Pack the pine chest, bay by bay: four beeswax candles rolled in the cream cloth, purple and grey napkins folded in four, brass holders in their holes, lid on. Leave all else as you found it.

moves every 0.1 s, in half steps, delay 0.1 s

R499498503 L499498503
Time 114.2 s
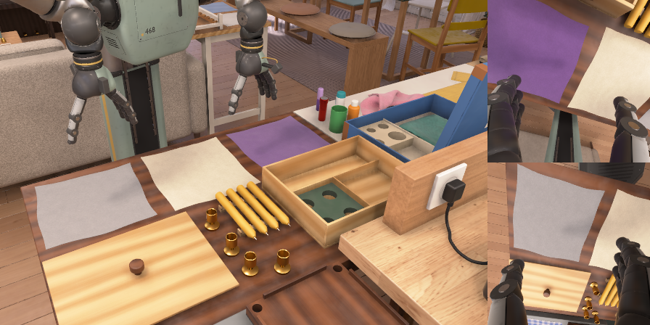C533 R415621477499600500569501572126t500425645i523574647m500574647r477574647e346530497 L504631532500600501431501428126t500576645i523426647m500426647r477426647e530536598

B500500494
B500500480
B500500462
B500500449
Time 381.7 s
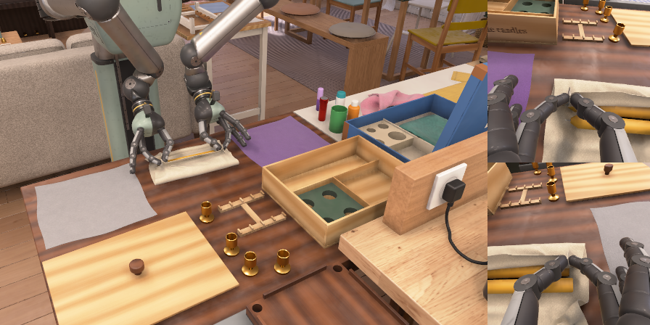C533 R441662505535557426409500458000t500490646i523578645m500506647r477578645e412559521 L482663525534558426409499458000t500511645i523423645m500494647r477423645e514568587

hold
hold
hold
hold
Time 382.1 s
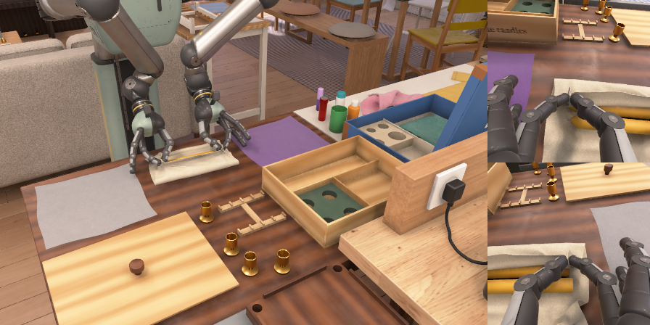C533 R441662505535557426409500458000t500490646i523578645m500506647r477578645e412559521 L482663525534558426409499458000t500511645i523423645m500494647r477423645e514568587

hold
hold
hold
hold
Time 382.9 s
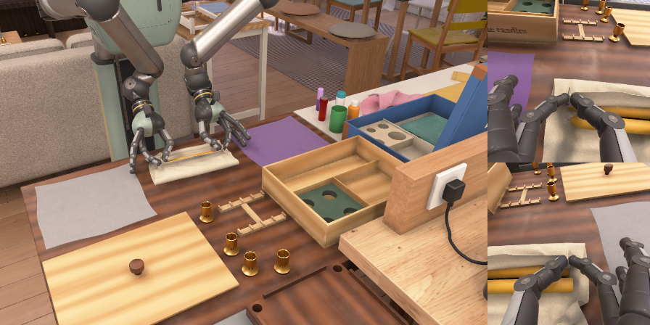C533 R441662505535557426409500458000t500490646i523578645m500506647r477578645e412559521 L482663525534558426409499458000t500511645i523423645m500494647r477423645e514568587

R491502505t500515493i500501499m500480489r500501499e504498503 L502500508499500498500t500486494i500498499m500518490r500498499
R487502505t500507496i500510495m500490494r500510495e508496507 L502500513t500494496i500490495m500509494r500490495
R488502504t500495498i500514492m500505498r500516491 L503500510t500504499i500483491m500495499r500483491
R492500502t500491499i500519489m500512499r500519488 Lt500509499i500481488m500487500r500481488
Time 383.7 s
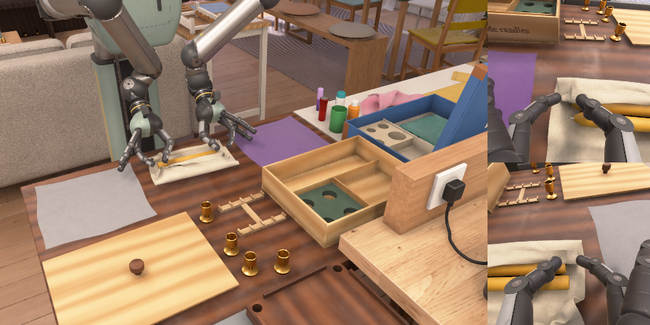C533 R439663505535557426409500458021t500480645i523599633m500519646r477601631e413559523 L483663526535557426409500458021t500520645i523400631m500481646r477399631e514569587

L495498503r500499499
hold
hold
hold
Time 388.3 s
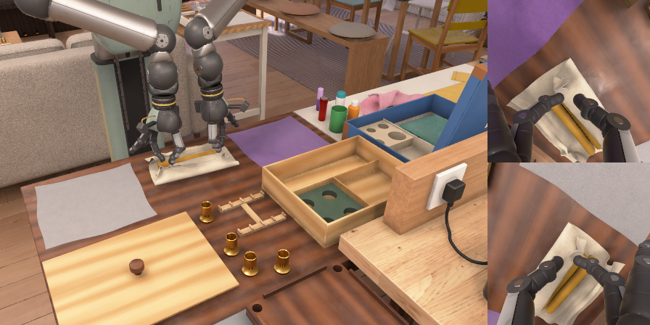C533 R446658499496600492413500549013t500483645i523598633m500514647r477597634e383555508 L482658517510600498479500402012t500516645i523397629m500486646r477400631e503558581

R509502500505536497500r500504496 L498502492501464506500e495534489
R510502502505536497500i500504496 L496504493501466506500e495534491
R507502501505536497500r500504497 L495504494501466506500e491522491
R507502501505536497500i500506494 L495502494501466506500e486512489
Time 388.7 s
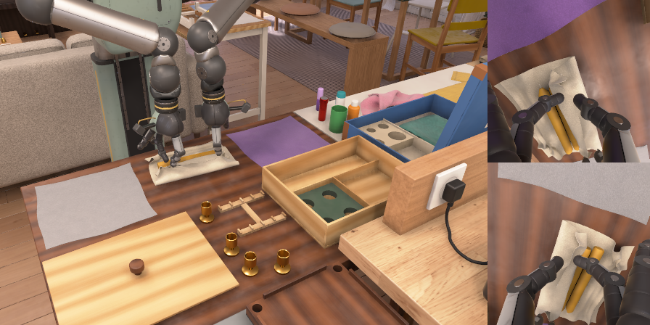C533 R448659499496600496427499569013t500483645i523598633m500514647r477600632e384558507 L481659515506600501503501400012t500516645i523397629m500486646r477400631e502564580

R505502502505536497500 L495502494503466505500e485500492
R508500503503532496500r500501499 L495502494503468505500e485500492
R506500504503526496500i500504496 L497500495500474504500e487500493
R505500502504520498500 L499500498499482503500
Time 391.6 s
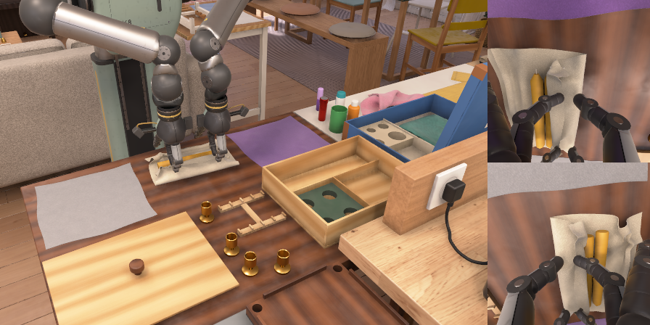C533 R451662499497600506460494591013t500483645i523598633m500514647r477602629e385564507 L480663513497600506540506409012t500516645i523397629m500486646r477400631e497562577

R498506501503500501500 L500506504e490506494
R499502503501500502500 L499502503500500500500
hold
Ri500504496 L500500504
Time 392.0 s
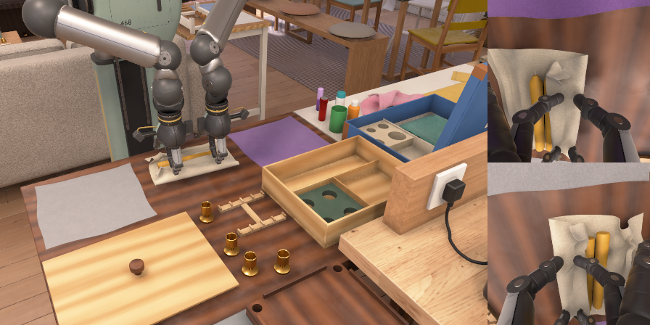C533 R450664499497600508460491591013t500483645i523598633m500514647r477602629e386565507 L480665513497600507540508409012t500516645i523397629m500486646r477400631e495562576

R501498502
hold
hold
R499500503 L499500503
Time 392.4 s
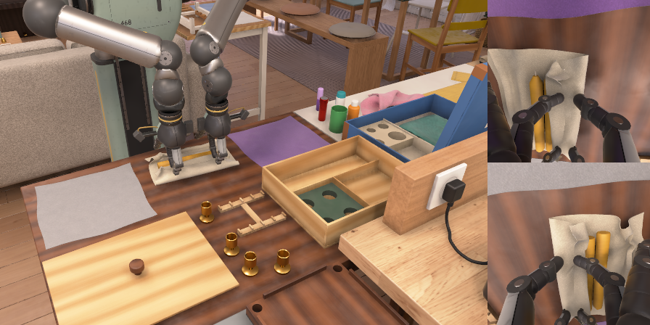C533 R450664499497600508460491591013t500483645i523597634m500514647r477602629e386565507 L480665513497600507540508409012t500516645i523397629m500486646r477400631e496562576

R499502503i500504496 L499502503
hold
hold
hold
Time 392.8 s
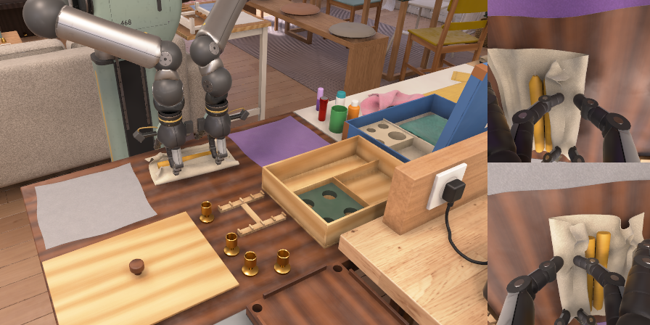C533 R450665499497600508460491591013t500483645i523597634m500514646r477602629e386565507 L480665513497600507540508409012t500516645i523397629m500486646r477400631e495562576

Ri500504497
hold
hold
Ri500504496m500501501
hold
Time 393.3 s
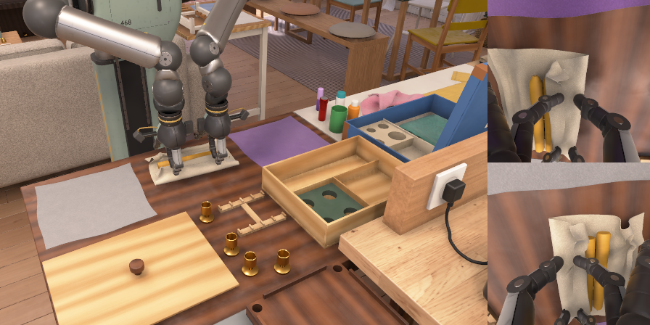C533 R450665499497600508460491591013t500483645i523599633m500514646r477602629e386565507 L480665513497600507540508409012t500516645i523397629m500486646r477400631e495562576

Ri500504497 Lt500501501
Rm500502501 Lm500499501
hold
hold
hold
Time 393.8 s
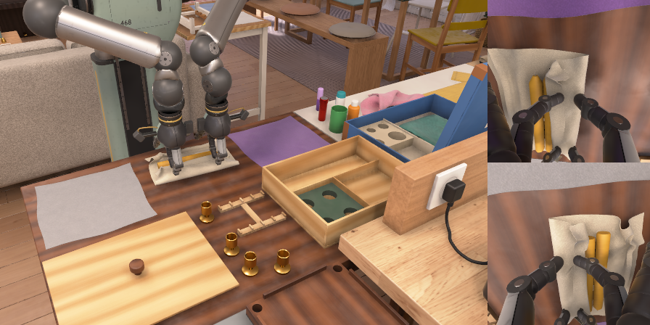C533 R450665499497600508460491591013t500483645i523602629m500514647r477602629e386565507 L480665513497600507540508409013t500516645i523397629m500486647r477400631e495562576

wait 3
Lm500499500
hold
hold
Lt500500499
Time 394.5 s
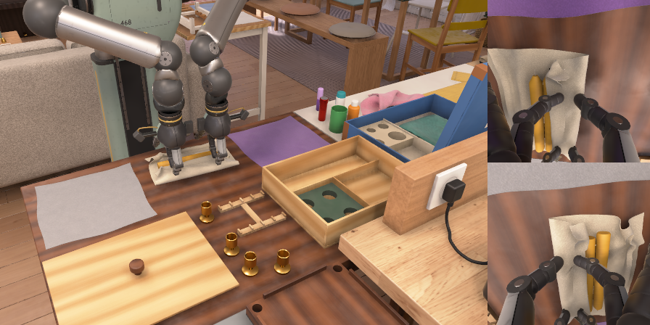C533 R450665499497600508460491591013t500483645i523603629m500514647r477602629e386565507 L480665513497600507540508409013t500516645i523397629m500485647r477400631e495562576

hold
hold
hold
hold
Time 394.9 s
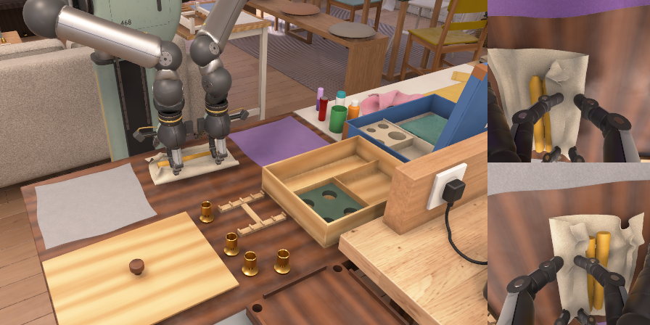C533 R450665499497600508460491591014t500483645i523603629m500515647r477602629e386565507 L480665513497600507540508409013t500516644i523397629m500485647r477400631e495562576

hold
Rm500501500 Lt500500501
hold
hold
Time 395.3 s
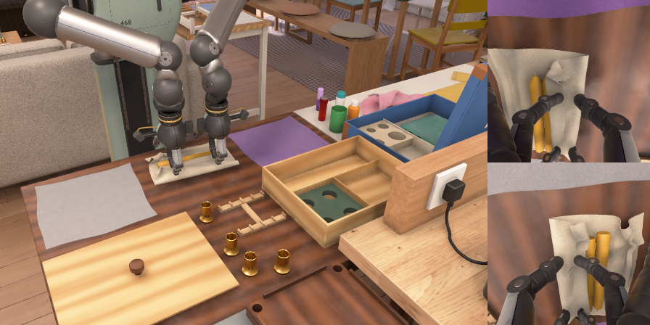C533 R450665499496600508460491591014t500483645i523603629m500515647r477602629e386565507 L480665513497600507540508409014t500516645i523397629m500485647r477400631e495562576

hold
Lm500501500
hold
Rm500500501
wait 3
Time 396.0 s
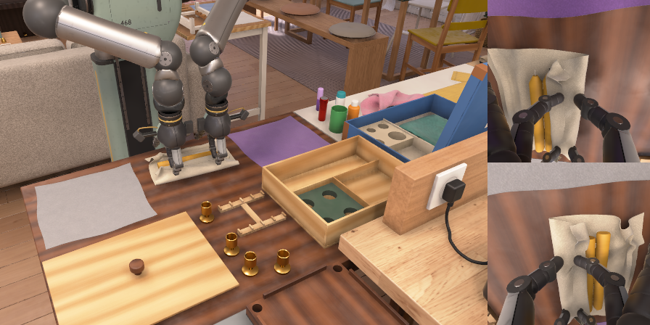C533 R450665499497600508460491591013t500483645i523603629m500515647r477602629e386565507 L480665513497600507540508409013t500516645i523397629m500486647r477400631e495562576

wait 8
Lm500499500
hold
Lt500500499
Rm500501500
hold
hold
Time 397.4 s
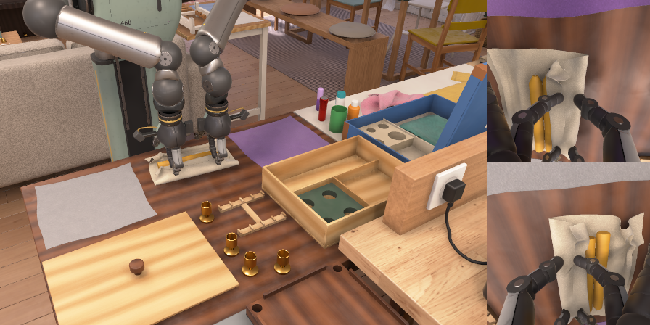C533 R450665499496600508460491591013t500483645i523603629m500514647r477602629e386565507 L480665513497600507540508409013t500516645i523397629m500485647r477400631e495562576

hold
Lm500503499r500498498
Lt500496499i500502502m500508497r500500499
R500500504497500499500t500496500m500504500 L500500504497500499500t500499499m500504498r500498498
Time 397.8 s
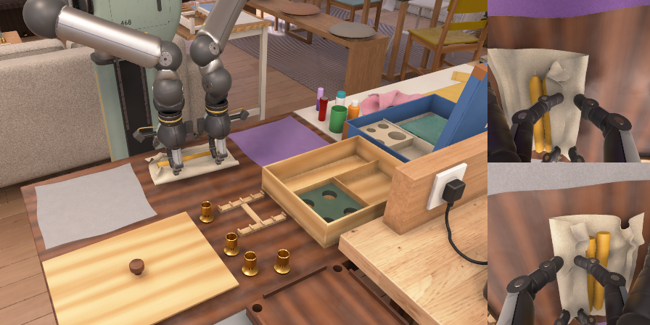C533 R450665499496600508460491591014t500483645i523603629m500515646r477602629e386565507 L480665513497600507540508409013t500516644i523397629m500485646r477400631e495562576

R497500508494500496500t500493500m500509500 L499502507492500497500t500510501i500501501m500490501r500496497
R496502509488500495500t500490500m500514500 L498500510491500496500t500523501i500499499m500474502r500496496
R496502509486500494500t500488500m500517500 L496498511496500497500t500527501m500470502r500496496
R498500510t500488500m500519500 L497500508503500501500m500472501r500498498
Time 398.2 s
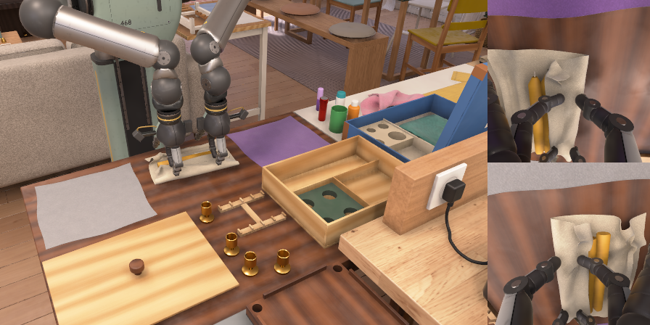C533 R450665500498600505460495591022t500480645i523603629m500520646r477602629e384565506 L480665513498600503540504408014t500519644i523399631m500487645r477400632e498561578

R497498508503500501500t500487500m500513500 L496498506504500503500t500512500i500498498m500486500
R498496505508500503500t500487500m500508500 L497498508
R498496505506500504500t500489500m500506500 L497498508m500498500
R497496508m500503500 L498498510497500499500
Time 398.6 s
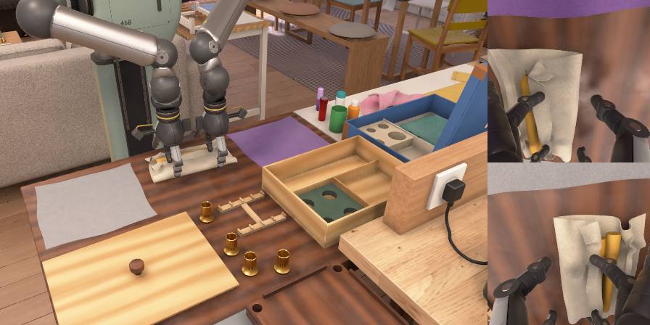C533 R450665501499600503460497591056t500465645i523603629m500538646r477602629e383565506 L479665515498600505540505408066t500541645i523399631m500458646r477397629e499561578

R496498509 L496500511494500496500
R496498511496500497500 L497500508494500496500
R496500511494500496500 L497500508m500501500
R497500508 L497502508501500502500
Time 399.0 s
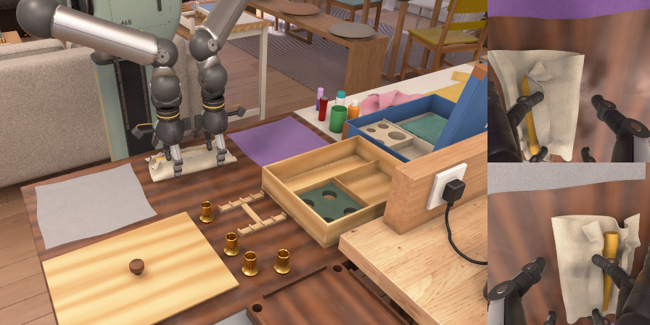C533 R449665502499600503460497591065t500458645i523603629m500541646r477602629e382565506 L478665516499600502540502408068t500542645i523399631m500456646r477397629e501560579

R499500507500500500500m500501501 L496500506m500503501
R499502507503500501500 L498498505503500501500
R497500508 L497498508
R496500509 L497500508m500503500
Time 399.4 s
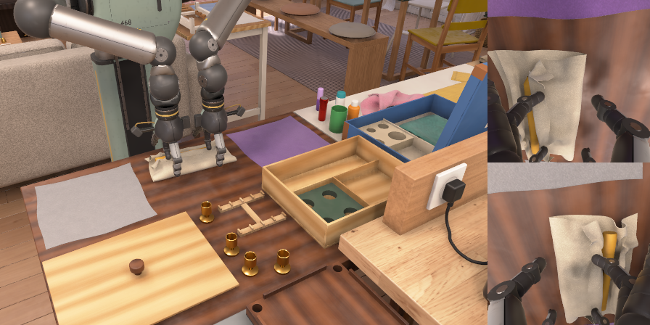C533 R449665504499600503460497591065t500458645i523603629m500541646r477602629e381565506 L478665518499600503540504408067t500542645i523399631m500458647r477397629e501560580

R497500508 L497500508495500498500
R497502508 L497500508
R498502505497500499500 L499500507495500498500
R497502504
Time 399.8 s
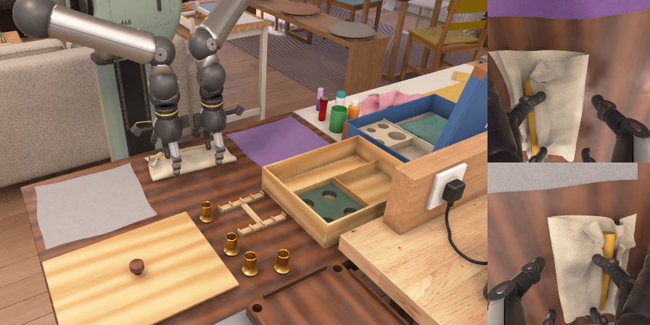C533 R448665505499600503460497591066t500458645i523603629m500542647r477602629e381565505 L477665519499600501540502408065t500542645i523399631m500460647r477397629e503560581

R499502503
hold
hold
Rt500501500m500498500 Lt500498500i500498498m500502500
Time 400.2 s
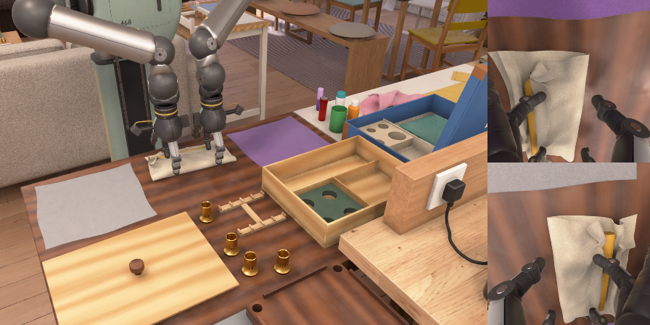C533 R448665505499600502460498591067t500458645i523603629m500542647r477602629e380565505 L477665519500600500540500408065t500542645i523399631m500460647r477397629e503560581

R501500502t500505500m500495500 L499498503t500495500m500505500
Rt500508500m500491500 Lt500492500m500509500
Rt500511500m500488500 Lt500489500m500511500
Rt500512500m500488500 Lt500488500m500512500
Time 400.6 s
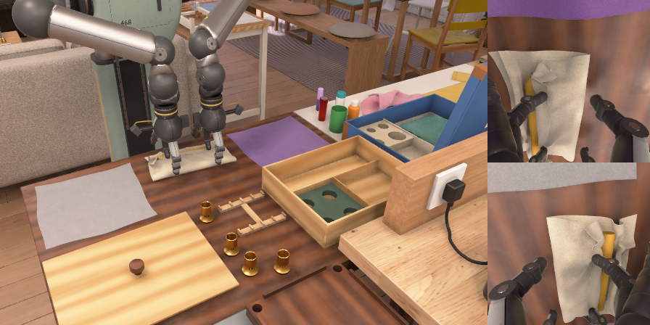C533 R448665505499600502460498591061t500461645i523603629m500540646r477602629e381565505 L477665519500600500540500408058t500539645i523400631m500463647r477397629e503559581

Rt500512499m500488500 Lt500488500m500512500
Rt500512499m500489500 Lm500508500
R499500503t500506500m500495501 Lt500495499i500499499m500507499r500501501
Rt500505500m500496500 Lt500491497i500501501m500514496r500506505
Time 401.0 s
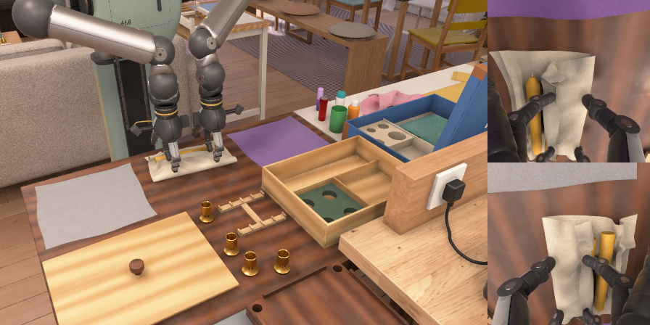C533 R448665505499600502460498591034t500473645i523603629m500526646r477602629e381565505 L477665519500600500540500408035t500527645i523400631m500475647r477397629e503559581

Rt500502500i500499501 Lt500486496i500504504m500521493
Rt500507498i500496503m500489497r500497503 Lt500487496i500507505r500506505
Rt500512496i500494505m500483494r500494505 Lt500489497i500507506m500513496r500506505
Rt500513495i500494505m500481493r500494505 Lt500506503i500493494m500489505r500495496
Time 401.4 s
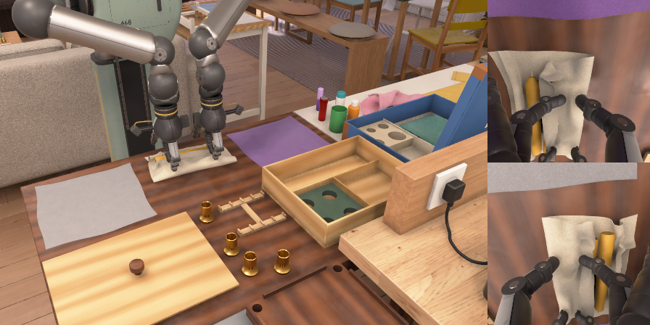C533 R448665505500600502460498591025t500478645i523602629m500521646r477602630e380565505 L477665519500600500540500408007t500516642i523404635m500492641r477403633e503559581

R499494503t500508498i500494505m500490497r500494505 L499494503
Rt500493503i500504496m500511505r500505496 L499492503t500508503i500492493
R501496502i500506495m500515506 Lt500505502
R500498500498500501500
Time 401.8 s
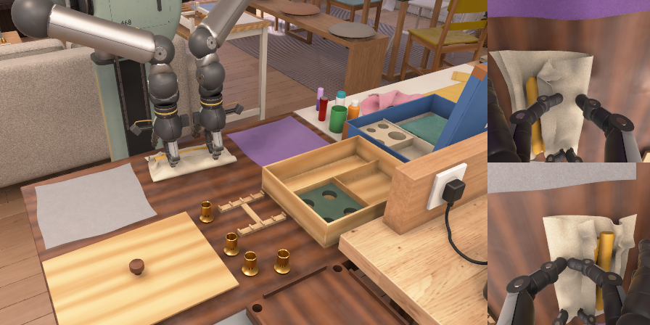C533 R448664505500600502460498591002t500488642i523596634m500507642r477597634e380565505 L477665519500600500540500408019t500520644i523399630m500483646r477399630e503559581

Lt500501500
R499498503
Rt500498500 Lt500501500m500498501
R499492503t500495500m500505500 L499492503t500505500m500494500
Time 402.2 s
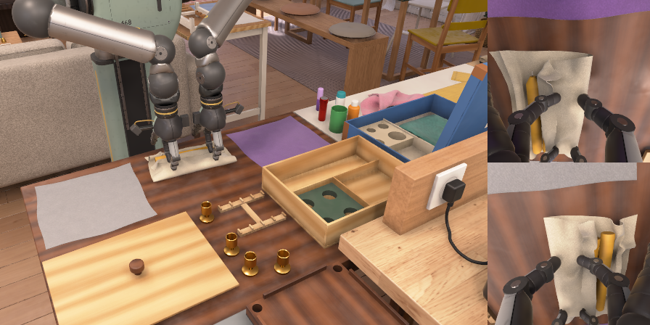C533 R448664505499600501460499591022t500479645i523603629m500519646r477602630e381565505 L477665519500600500540500408023t500521645i523398629m500481646r477398630e504559581

R501486502t500492500m500508500 L499486503t500508500m500491500
R501488502t500489500m500511500 L501488502t500511500m500489500
Rt500488500m500512500 Lt500512500m500488500
R499498503t500488500m500512500 L499498503t500513500m500488500
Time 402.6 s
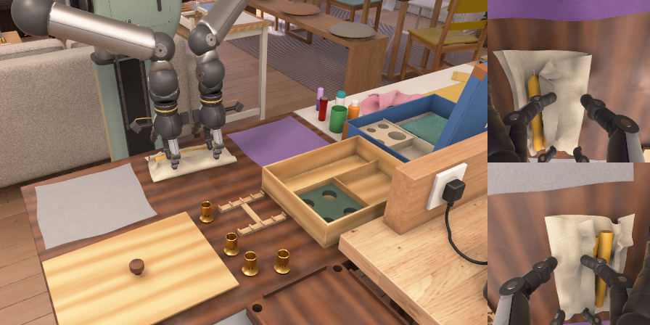C533 R448662505499600501460499591035t500473645i523603629m500526646r477602630e380564506 L477663519500600500540500408037t500528645i523398629m500473646r477398630e504558582

Rt500487500m500512500e506488504 L499498503t500513500m500488500
R499496503t500487500m500512500 L499496503t500513500m500488500
R499494503t500487500m500512500e506488504 Lt500513500m500488500
R499494503t500487500m500512500e506490504 L499494503t500513500m500488500
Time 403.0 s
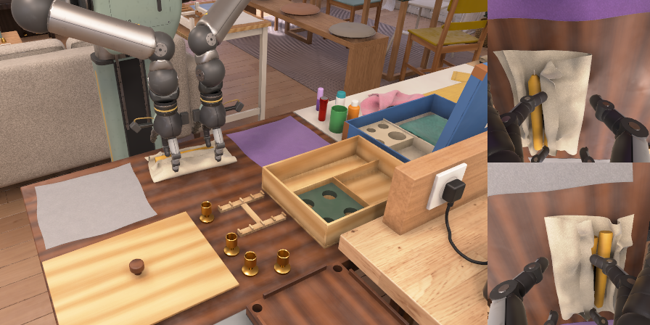C533 R448662505499600501460499591063t500460645i523603629m500540647r477602630e381562506 L477663519500600500540500408064t500541645i523398629m500460647r477398630e504558582

R499494503t500487500m500512500 L499494503t500513500m500488500
R499492503t500487500m500512500 L499492503t500513500m500488500
R499490503t500486500m500512500 L499492503t500511500m500490500
R496492506t500488500m500509500 L498492505
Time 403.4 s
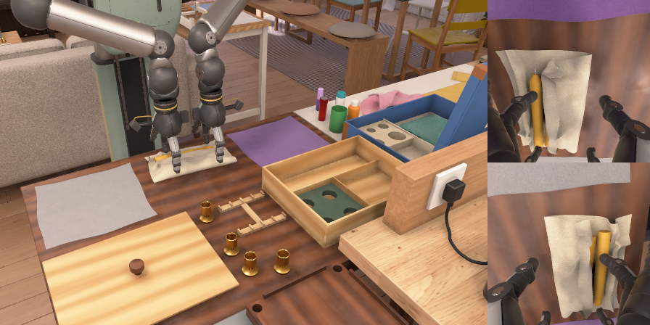C533 R448661505499600501460499591091t500445645i523603629m500554647r477602630e381560506 L477662519500600500540500408092t500555645i523398629m500445647r477398630e504557582

R496496509 L497494508
R496498511t500496499 L496496509
R495498512500502500500t500500499 L496498509
R495500512 L495498507
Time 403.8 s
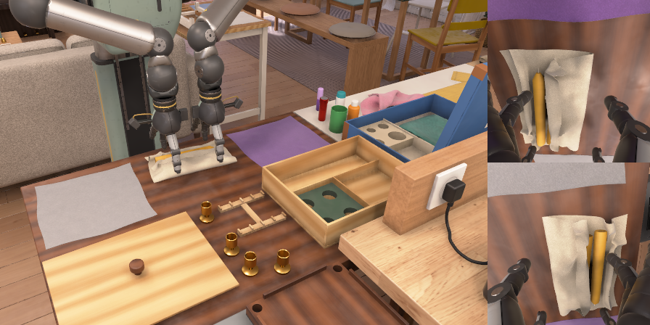C533 R447660506499600501460499591110t500435646i523603629m500562647r477602630e380559506 L476661520500600500540500408105t500562645i523398629m500439647r477398630e504557582

R495500512 L493500508
R495500512 L494500510502502499500
R496498509 L496500509
R497498508 L496500506
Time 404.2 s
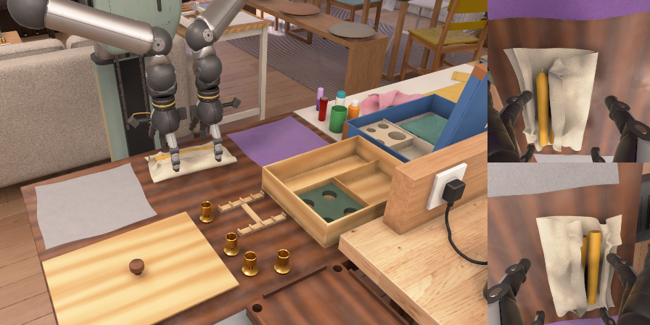C533 R446661508499600501460499592109t500436645i523603629m500563647r477602630e379560506 L475661522500600500539500408105t500562645i523398629m500439647r477398630e504556582

R497500508 L496500506
R497500508
L498498505
L498498505
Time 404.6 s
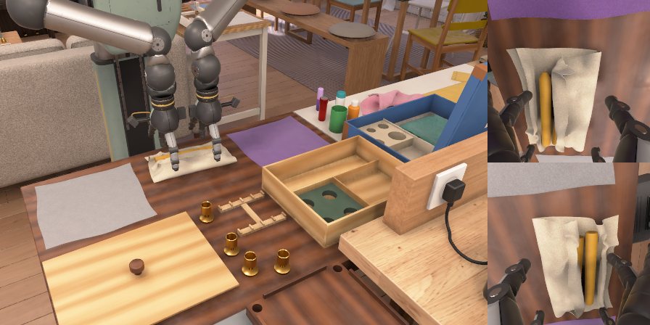C533 R446661510499600501460499592109t500436645i523603629m500563647r477602630e379560506 L474661522500600501539501408105t500562645i523398629m500439647r477398630e504556582

R499498503
hold
hold
R499498503
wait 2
R499500503 L499500503
L499502503
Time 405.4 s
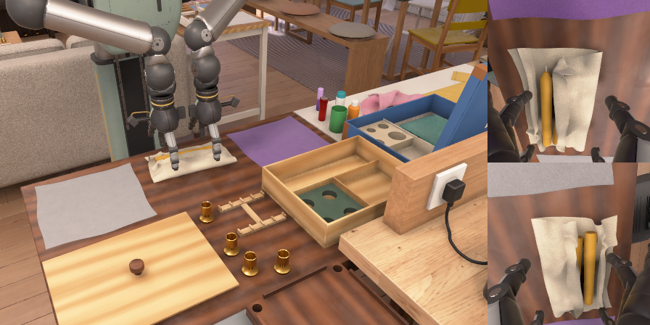C533 R445661510499600501460499592109t500436645i523603629m500563647r477602630e378560506 L474661523500600501539501408105t500562645i523398629m500439647r477398630e504556583

R499506503 L499506503
R501510502 L499510503501500502500
R501516502 L499514503
R499518503 L500520504
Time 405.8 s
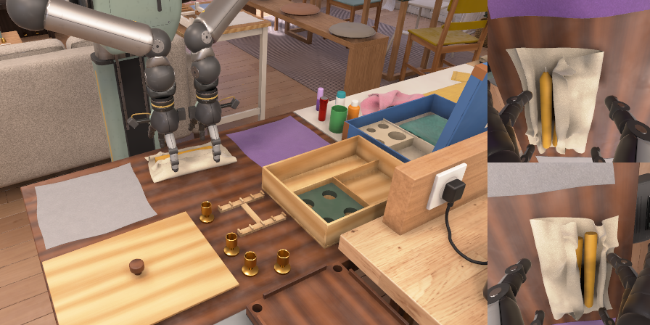C533 R445662510499600501460499592109t500436645i523603629m500563647r477602630e379561506 L474663523500600501539501408105t500562645i523398629m500439647r477398630e504557582

R498520505 L500522504
R500520504502500499500 L499520503
R501516502 L498516501
R498512501 L499512503
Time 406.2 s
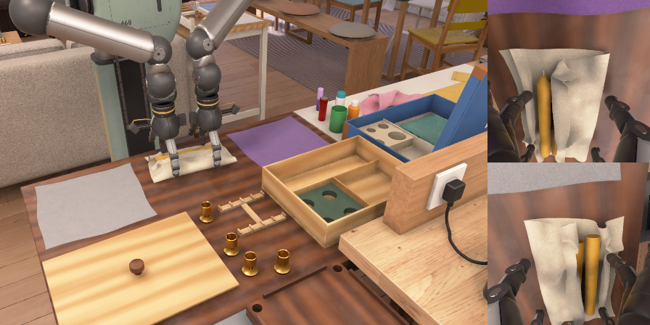C533 R445667510499600502460498592109t500436645i523603629m500563647r477602630e379563505 L474667523499600501539501408105t500562645i523398629m500439647r477398630e504560582

R498506501 L499506503
R499502503
hold
hold
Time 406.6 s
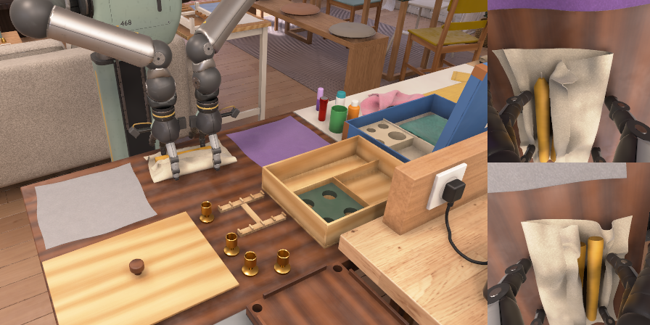C533 R445669510500600502460498592109t500436645i523603629m500563647r477602630e379565505 L474669523499600501539501408106t500562645i523398629m500439647r477398630e504562581

hold
R502498499t500504500m500497499 L502498499t500496500m500503500
R503498496501500502500t500507500m500494499 L503498496503500501500t500492500m500506500
R503498496504500503500t500510500m500491500 L503496496505500502500t500489500m500509500
R503496496505500502500t500510500m500490500 L503496496505500502500t500499500m500502500
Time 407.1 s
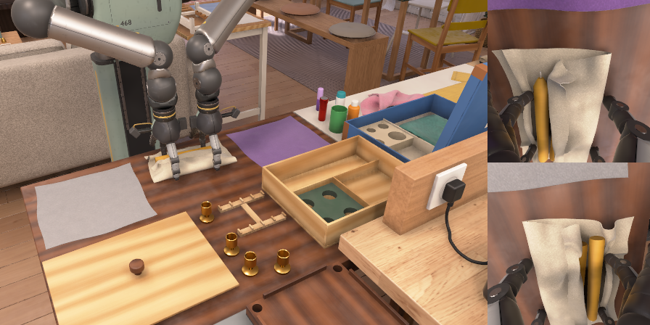C533 R446669510499600503460497592101t500440645i523603629m500558646r477602630e380565505 L474669522499600503539503408098t500558645i523398629m500443647r477398630e504562581

R502494495505500502500t500508500m500494500 L503496496506500504500t500496500i500503503m500508501r500501501
R502494495505500502500t500506500m500495500 L503496496508500503500t500503500i500499500m500502500r500500499
R503496496506500504500t500497501m500495501 L503494496508500503500t500499499m500504499
R503496496506500504500t500502501i500496504m500486500r500498502 L503494496506500504500t500497499i500499499m500502499
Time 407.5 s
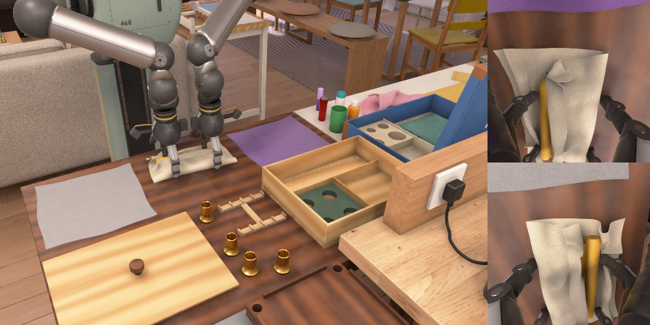C533 R446668508497600507461492592086t500448645i523603629m500551646r477602630e381565506 L475668521497600508539509408089t500556646i523398629m500449647r477399630e501563579

R502496495506500504500t500509501i500494505m500477499r500495504 L502496499504500503500
R502496495506500504500t500508500i500494505m500485499r500493506 Lt500495500i500500499m500508500r500497497
Rt500503499i500502498m500507500r500502498 L499500503t500500501i500498498m500500501r500496496
R500500500503500501500t500502499m500510500 Lt500499500i500497497m500499500r500496496
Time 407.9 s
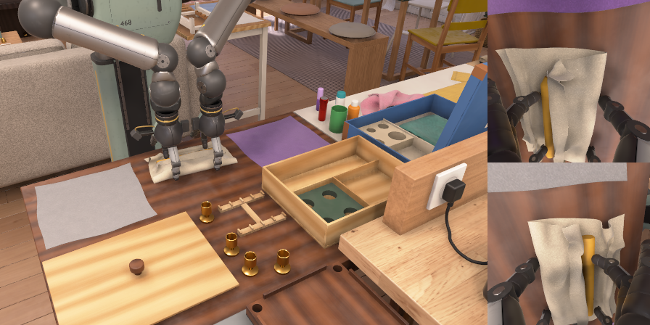C533 R447667507495599513461486591074t500449646i523597634m500541646r477597634e383565506 L475668520495599511539512409081t500552645i523400632m500453646r477402633e499563578

R500500500m500510500 Lm500496500
Rm500506500r500504496
Rm500501500 Lm500499500r500494494
Rm500498500
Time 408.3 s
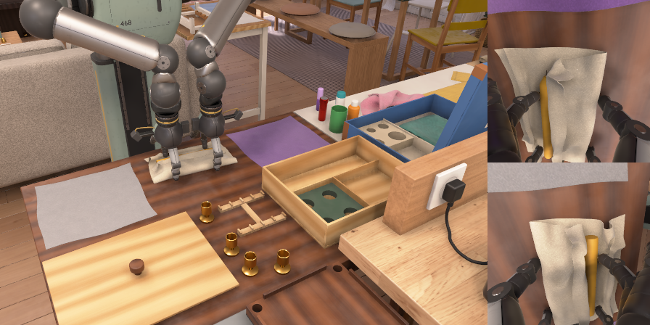C533 R447668507494599514461485591083t500451645i523602630m500551647r477600632e384565506 L475668520495599511539512409084t500552645i523400632m500450647r477402633e499563578

Rt500499500
Lr500496496
hold
hold
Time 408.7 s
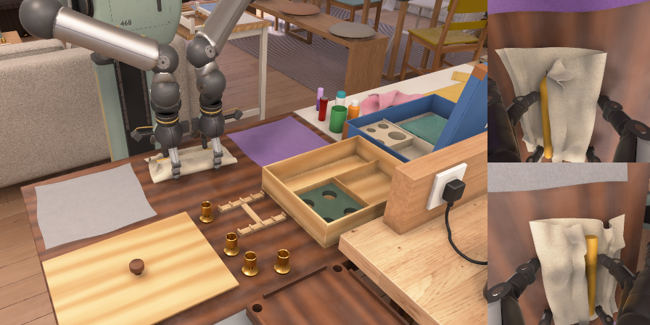C533 R447667507495599514461485591081t500450645i523602630m500549646r477600632e384565506 L475668520495599511539512409084t500551645i523400632m500450647r477401632e499563578

hold
hold
Lr500496496
Rt500498500m500502500 Lt500502500m500498500
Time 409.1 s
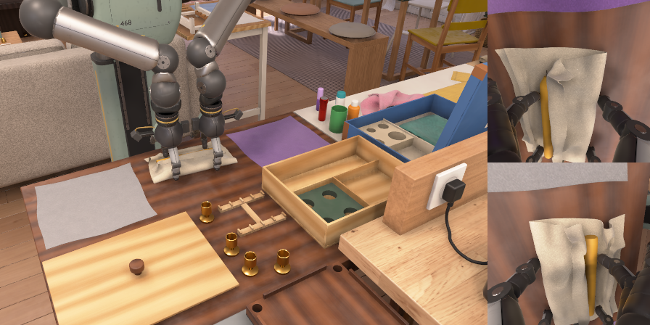C533 R447667507495599514461485591081t500450645i523602630m500549646r477599632e384565506 L475668520495599511539512409084t500551645i523400632m500450647r477402633e499563578

R499496503 L499496503
R499490503 L499490503t500502500
R499484503 L499484503r500496496
R499478503 L500478504
